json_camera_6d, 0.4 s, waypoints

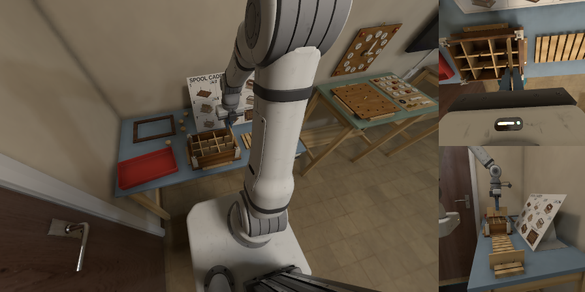R 44 -93 743, 1 57 82, 96 -22 14, 4. Base. Camera 738, 0 -56 -83
{"arm": {"position": [0.044, -0.093, 0.743], "rotation": [-0.262, -0.794, 0.548, 0.965, -0.221, 0.141], "gripper": 0.004}, "base": [0.000, 0.000, 0.000]}

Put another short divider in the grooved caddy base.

{"arm": {"position": [-0.047, -0.077, 0.721], "rotation": [-0.263, -0.794, 0.549, 0.965, -0.218, 0.147], "gripper": 0.000}, "base": [0.000, 0.000, 0.000]}
